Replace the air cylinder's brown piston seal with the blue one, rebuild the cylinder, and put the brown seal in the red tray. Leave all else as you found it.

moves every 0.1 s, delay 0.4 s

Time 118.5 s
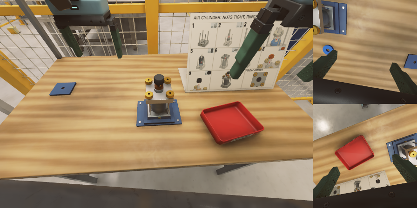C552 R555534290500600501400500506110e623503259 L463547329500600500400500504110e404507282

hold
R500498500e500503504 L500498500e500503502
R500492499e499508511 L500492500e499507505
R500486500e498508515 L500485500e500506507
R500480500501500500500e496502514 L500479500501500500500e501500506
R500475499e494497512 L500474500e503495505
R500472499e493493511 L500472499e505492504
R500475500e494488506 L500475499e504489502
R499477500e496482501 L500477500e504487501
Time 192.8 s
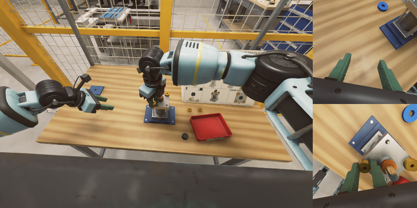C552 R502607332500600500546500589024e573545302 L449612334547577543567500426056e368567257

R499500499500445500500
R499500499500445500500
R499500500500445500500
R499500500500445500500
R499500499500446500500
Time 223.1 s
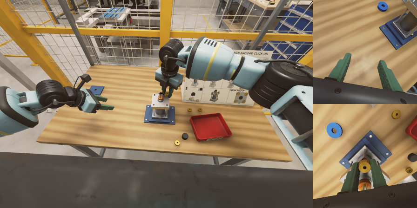C552 R519607347500600500591500459023e582551302 L449612335547577543567500426056e368567257

R499500501500445500500
R499500501500445500500
R498500501500446500500
R498500500500446500500
R498500500500445501500
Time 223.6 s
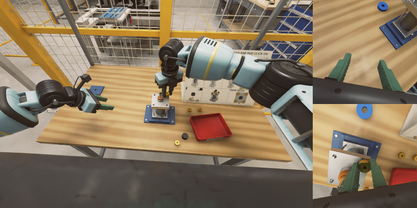C552 R519607346500600500581500559023e581550302 L449612335547577543567500426056e368567257

R498500500500445501500
R498500500500445501500
R498500500500445500500
R498500499500445500500
R498500499500445500500
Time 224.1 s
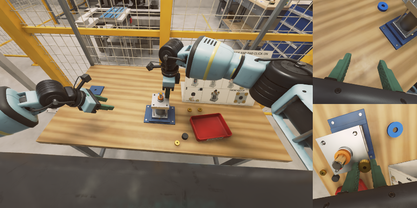C552 R519607347500600500490500600023e581550301 L449612335547577543567500426056e368567257

R498500499499445500500
R498500499499445500500
R498500499499445500500
R499500499500445500500
R499500499500445500500
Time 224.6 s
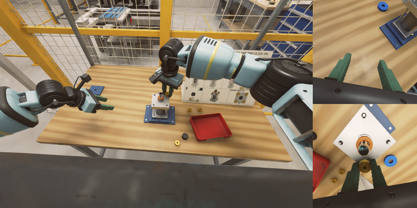C552 R519607347500600501409500541023e581549301 L449612335547577543567500426056e368567257

R499500499500449500500
R499500499499468500500
hold
R500500499500498500500
hold
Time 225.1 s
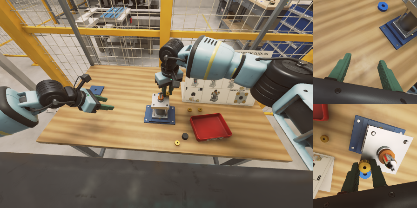C552 R519607347500600501418500443023e582549301 L449612335547577543567500426056e368567257

hold
R500500499500524500510e499496501
R500500499500547500506
R500500499500555500500
R500499500500555500500
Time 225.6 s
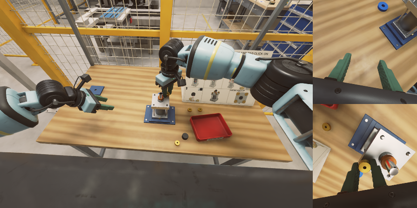C552 R519607347500600501424500435023e582549301 L449612335547577543567500426056e368567257

R500500501500555500500
R500500501500555500500
R500500500500555500500
R500500499500554500500
R500500499500554500500
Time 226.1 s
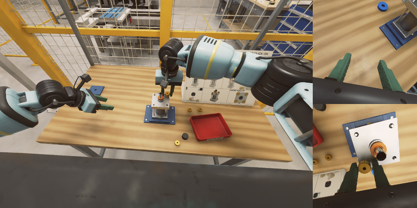C552 R518607347500600501404500527029e581548302 L449612335547577543567500426056e368567257

R500500500500555500500
R500500500500555500500
R500500500500554500500
R500500500500554500500
R500500500500555500500
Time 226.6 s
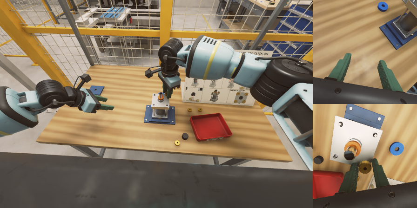C552 R519607346500600500475500597029e581549302 L449612335547577543567500426056e368567257

R500500500500555500500
R500501500500555500500
R500501500500555500500
R500500500500554500500
R500499500500554500500
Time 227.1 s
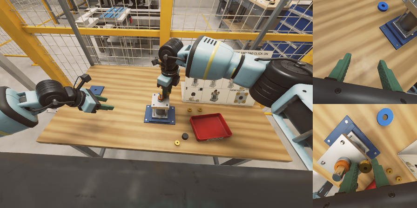C552 R518607346500600500572500570029e581550301 L449612335547577543567500426056e368567257

R500500500500555500500e500497500
R500500500500555499500
R500500500500555499500
R500501500500554500500
R500500500500554500500
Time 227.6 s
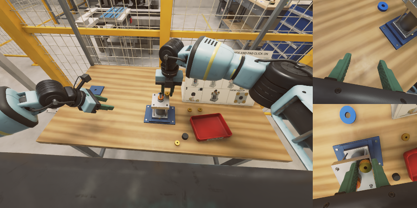C552 R518607346499600500596501473029e582550301 L449612335547577543567500426056e368567257

R500500500500555500500
R500500500500551500487
R500500500500530500500
R500500500500505500500
R500500500500477500500
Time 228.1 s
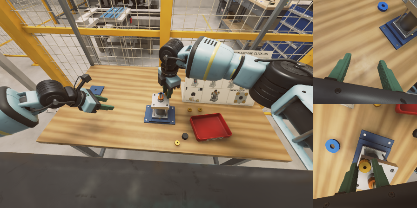C552 R518607347500600501525501403029e581550301 L449612335547577543567500426056e368567257

R500500500500455500500
R500500500500447500500
R500500500500446500490
R500500501500445500500
R500500501500445500500
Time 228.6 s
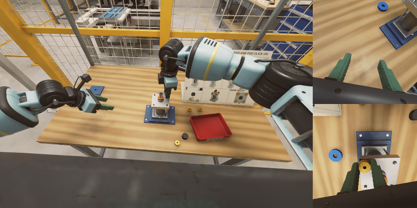C552 R519607347500600501533501406024e582550301 L449612335547577543567500426056e368567257

R500500501500445500500
R499500501500445500500
R499500501500446500500
R499500501500445500500
R499500501500445500500
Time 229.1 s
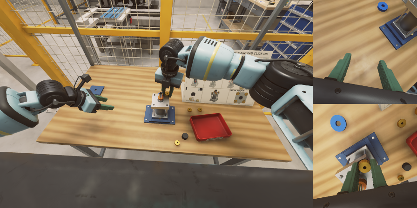C552 R519607347500600500598500482024e582550302 L449612335547577543567500426056e368567257

R498500501500445500500
R498500501500445500500
R498500501500445500500
R498500500500446500500
R498500500500446500500
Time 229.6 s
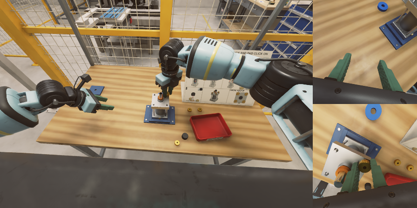C552 R519607347500600500565500576024e581550302 L449612335547577543567500426056e368567257

R498500500500445500500
R498500500500445500500
R498500499500445500500
R498500499500445500500
R498500499500445500500
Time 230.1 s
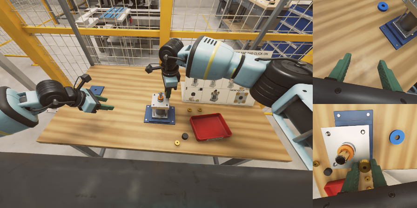C552 R519607347500600500468500595024e581549302 L449612335547577543567500426056e368567257

R498500499500445500500
R498500499500445500500
R499500499500445500500
R499500499499445500500
R499500499500449500500
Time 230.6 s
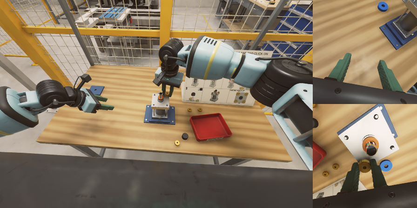C552 R519607347500600501402500519024e581549301 L449612335547577543567500426056e368567257

R499500499500468500500
hold
R500500499
hold
R500500499500504500510
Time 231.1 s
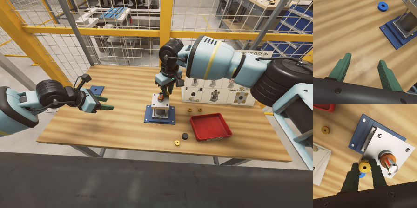C552 R519607347500600501424501435024e581549301 L449612335547577543567500426056e368567257

R500500499500523500505
R500500500500544500500
R500500500500553500500e499497501
R500500500500554500500
R500499500500555500500
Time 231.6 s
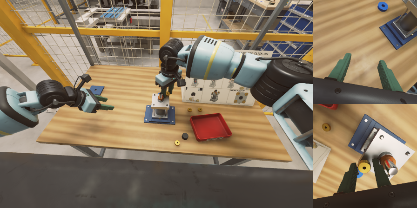C552 R519607347500600501416501446029e582549302 L449612335547577543567500426056e368567257

R500499500500555500500
R500500500500555500500
R500501500500555500500
R500500500500554500500
R500500500500554500500
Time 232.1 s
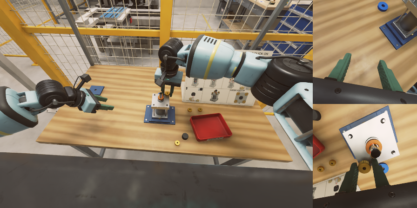C552 R519607346500600501411500545029e581548302 L449612335547577543567500426056e368567257

R500500500500555500500
R500500500500555500500
R500500500500555500500
R500500500500555500500
R500500500501554500500
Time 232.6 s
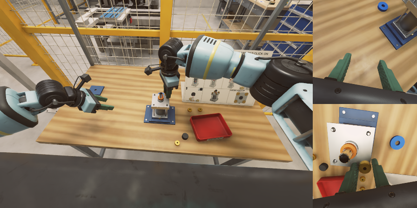C552 R519607346500600500494500600029e581549302 L449612335547577543567500426056e368567257

R500500500501554500500
R500500500500555500500
R500500500500555500500
R500500500500554500500e500498500
R500500500500554500500
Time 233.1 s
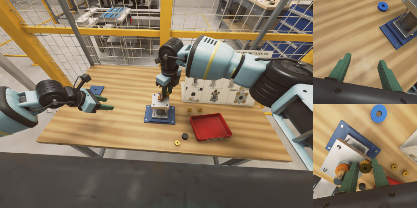C552 R518607346500600501583500555029e581550301 L449612335547577543567500426056e368567257

R500500500500555500500
R500501499500551500487
R500500500500530500500
R500500500500505500500
R500500501500477500500
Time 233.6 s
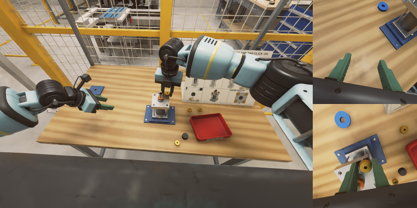C552 R518607347499600501590501455029e582550301 L449612335547577543567500426056e368567257

R500500501500456500500
R500500501500447500500
R500500501500445500490
R499500501500444500500
R499500501500444500500
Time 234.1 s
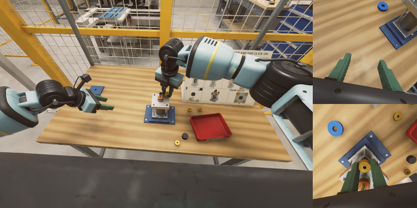C552 R519607346500600500593500463023e582550302 L449612335547577543567500426056e368567257

R499500501500445500500
R499500501500445500500
R498500501500444500500
R498500501500444501500
R498500500500445501500
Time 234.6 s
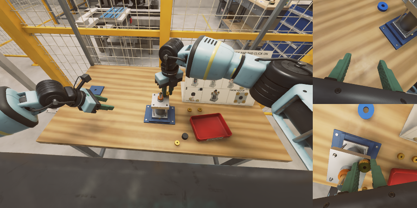C552 R519607346500600500579500561023e581549302 L449612335547577543567500426056e368567257

R498500500500445501500
R498500500500444500500
R498500500500444500500
R498500499499445500500
R498500499499445500500
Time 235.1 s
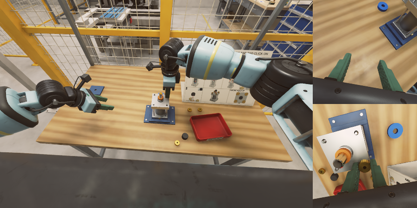C552 R519607347500600500486500599023e581549301 L449612335547577543567500426056e368567257

R498500499499444500500
R499500499499444500500
R499498499500445501500
R499497499500449501500
R499497499500469500500
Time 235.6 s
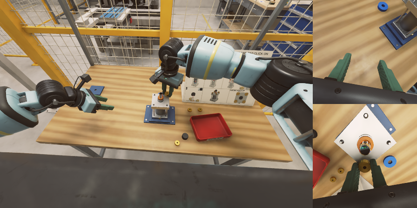C552 R519607347501600501407500537023e581549301 L449612335547577543567500426056e368567257

R499498499499490499500
R500499499500498500500
hold
R501500500500500500500
R500496501499501500500
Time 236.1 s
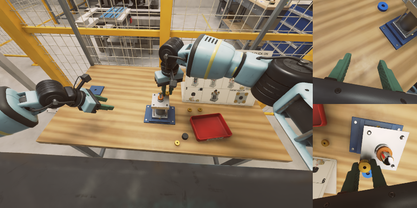C552 R518606347500600501405500469023e581548302 L449612335547577543567500426056e368567257

R500478501500503500500
R502460499500507500500
R515463493500512500500e516477497
R529478488500518500500
R540495484500523500500
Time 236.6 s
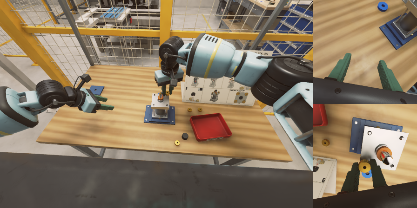C552 R519602346500600501405500470023e582546301 L449612334547577543567500426056e368567256

R544507482499527500500
R545514481499532500500
R545516481499536500500
R545517481499538500500
R544519481499540500500
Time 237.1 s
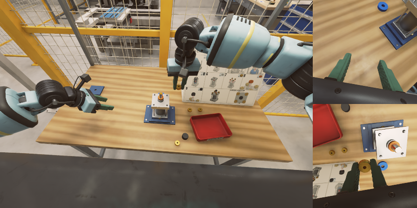C552 R535592340500600501400500507023e599540297 L449611334547577543567500426056e368566256

R544519482500542500500
R544519482500543500500
R543519482500544500500e531505470
R543520482499544500500
R543520482499543500500
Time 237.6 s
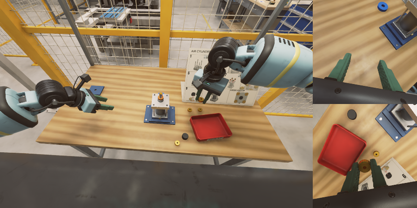C552 R560602330500600501431499573023e622546283 L449612334547577543567500426056e368566256

R543522482500541500500
R542522483500539499500
R541523483500537499500
R540525483500533500500
R539528484500529500500
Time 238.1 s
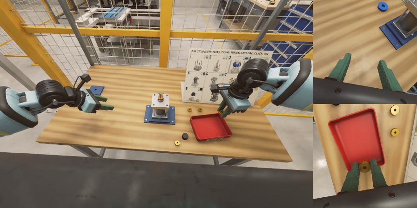C552 R584614320500600500507500600023e638550265 L449612334547577543567500426056e368567256

R533532487500525500500
R524536490500520500500
R513533495500514500500e501505497
R504525498500509500500
R500513501
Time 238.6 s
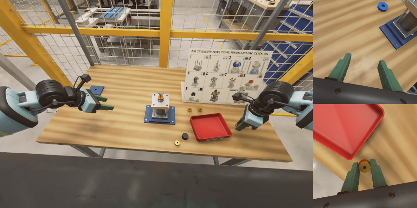C552 R605629311500600500563500578023e646554249 L449612335547577543567500426056e368567257

R499504500
hold
hold
R499501500500500500511
hold
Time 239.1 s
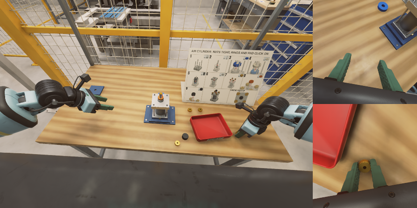C552 R609640310500600500574500568023e646556248 L449611334547577543567500426056e368566256

hold
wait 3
R500486500
R498472501500499500540
R489464503500497500540
R478463506500492500540
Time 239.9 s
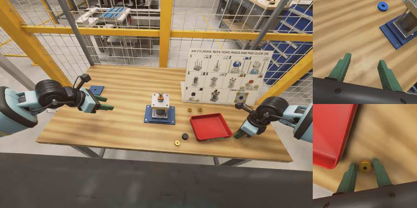C552 R609640310500600500574500568034e646556249 L449611334547577543567500426056e368566256

R467465510500485500540
R460470513500479500532
R456474514499473500500e483493535
R455477514499468500500e480491537
R454478514500464500500
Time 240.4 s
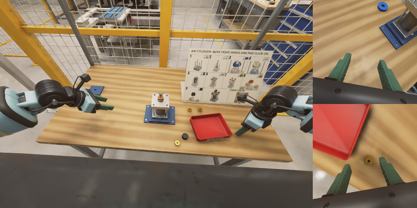C552 R602623312500600501567499574073e645552251 L449611334547577543567500426056e368566256

R454479514500460500500
R454479515500458500500
R453480514500456500500
R452480514500455500500
R452481515500456501500e464489530
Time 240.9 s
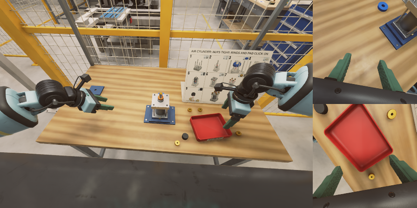C552 R577610319500600500514500599098e634548271 L449612334547577543567500426056e368567256

R453481515500457501500e462488528
R453482515501459500500e460490526
R452484515500462500500e457492524
R451483515500466500500
R451485515500471500500
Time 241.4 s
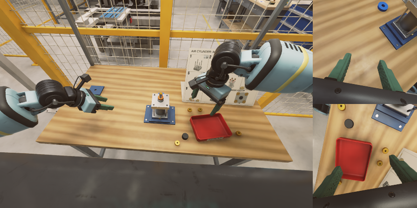C552 R550599327500600500435500576098e614543289 L449612335547577543567500426056e368567257

R451489515501476501500
R456501513501483501500
R464515511500489500500
R479528507500495500500
R493535503
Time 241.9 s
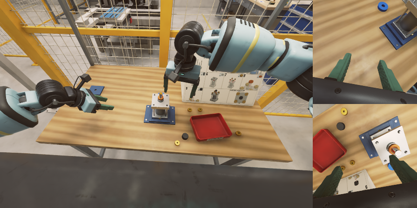C552 R523590335500600500402500521098e589539300 L449612335547577543567500426056e368567257

R501537500
R502534499
R500526500
R500517500501500500460
R500508500500500500460
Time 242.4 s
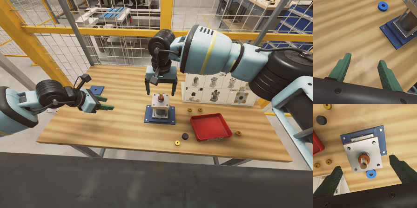C552 R510602339500600500400500507098e578547302 L449612334547577543567500426056e368567256

R500502500500500500460
R500501500500500500490
R500501500500500500490
R500501500500500500490
hold
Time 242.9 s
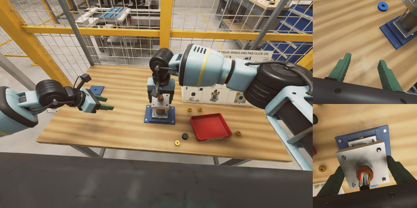C552 R510612339500600500400500507084e578551302 L449611335547577543567500426056e368567257

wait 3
R500482500
R500462500
R500450501
R502452499
R515462499
R531477498
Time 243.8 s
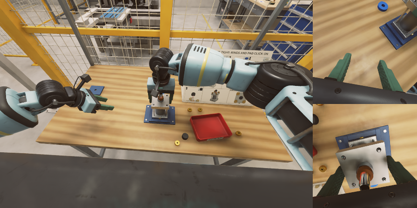C552 R510607339500600501400500507084e578547302 L449612334547577543567500426056e368566256

R545495496
R551506495
R553514495e546506484
R552516495e544506482
R551517495e541508480
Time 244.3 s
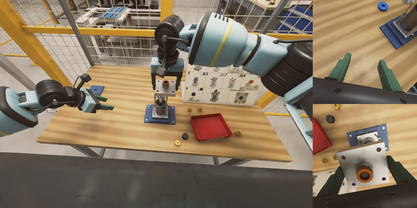C552 R520588338500600501400500507084e590539300 L449612334547577543567500426056e368566256

R551518494e539510478
R551517495e536508476
R551520495e534509475
R551520495499501500500e531508474
R550520495e528508474
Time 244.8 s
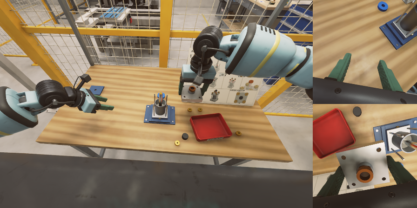C552 R549597336500600501400500507084e614544289 L449612334547577543567500426056e368566256

R550519496e525507473
R550521495e523507474
R549521495e520506475
R548524495e517507476
R547524496e514506478
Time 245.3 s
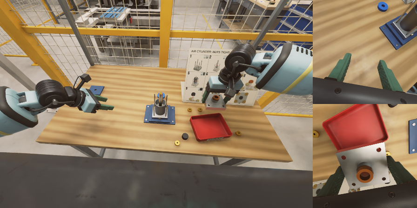C552 R577608333500600500400500507084e630549275 L449612334547577543567500426056e368566256

R546528496e512508481
R539533496e507510488
R529536497
R516531499
R504525499
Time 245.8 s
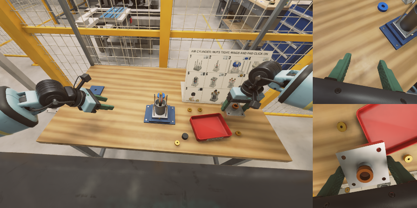C552 R604622331500600500400500507084e639553263 L449612335547577543567500426056e368567257

R499513500
hold
hold
hold
R500500500500500501511
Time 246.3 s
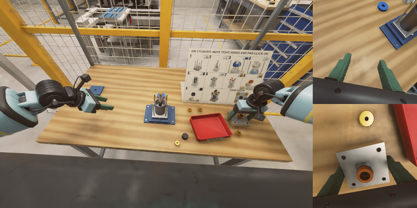C552 R615638330500600500400500507084e639558261 L448612334547577543567500426056e368566256

hold
hold
hold
hold
hold
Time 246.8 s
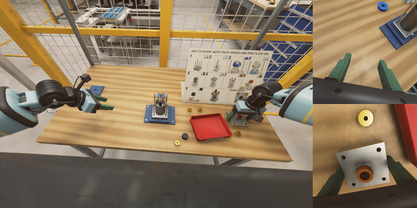C552 R615639330500600500400500507095e640558261 L449612334547577543567500426056e368567257

R500477500
R498455500500500500475
R488451501
R475459502
R463467504
R456473505e489489520
R453477504
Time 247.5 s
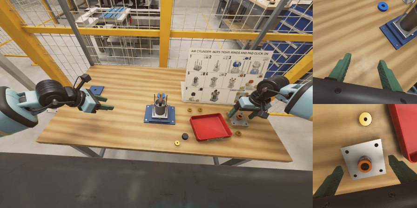C552 R614626330500600501400500508086e641553260 L449611335547577543567500426056e368567257

R451478504
R450480505
R450482505
R450482505
R450482505500499499500
